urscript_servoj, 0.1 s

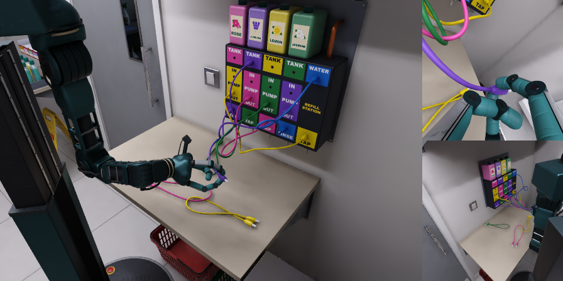R joints 48 -9 123 69 -91 27, 464 -132 1112, 96 -12 -27, -7 -98 19, 23, tips 0 29 106, 12 7 150, -14 8 150. Torso joints 823. Base. Camera 338 -815 1713, 12 82 -56, 99 -16 -2
servoj([0.8297, -0.1555, 2.1424, 1.2102, -1.5898, 0.4651])
rq_move(215)
set_thumb([0.000, 0.029, 0.106])
set_index([0.012, 0.007, 0.150])
set_middle([-0.014, 0.008, 0.150])
set_torso([0.823])
set_base([0.000, 0.000, 0.0000])

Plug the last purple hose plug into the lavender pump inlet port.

servoj([0.8654, -0.1295, 2.2074, 1.1187, -1.6171, 0.2017])
rq_move(241)
set_index([-0.009, -0.006, 0.134])
set_middle([0.008, -0.005, 0.134])
set_base([0.000, 0.000, 0.0001])
